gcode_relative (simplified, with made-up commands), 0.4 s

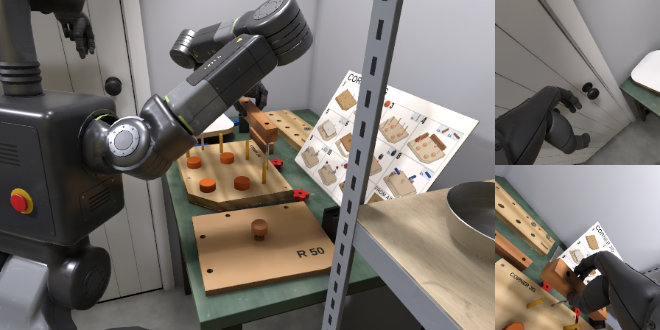R 428 -313 182, -4 -36 -93, 58 -77 27, 25, tips 16 26 124, 24 65 125, 6 66 125, -10 42 56, -22 42 51. L 418 183 304, 0 0 -100, -90 -43 0, 49, tips 15 -15 124, 23 -78 125, 6 -79 125, -10 -40 66, -22 -39 60. Base. Camera -436 -577 492, 84 27 -47, 30 -95 1

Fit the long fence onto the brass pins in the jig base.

T1 G91 G1 X-25.9 Y-8.3 Z-37.6 A0.1 B-0.1 C-1.4 S10.3
T2 G91 G1 X0.0 Y-0.4 Z0.1 A0.0 B0.0 C0.0 S48.2
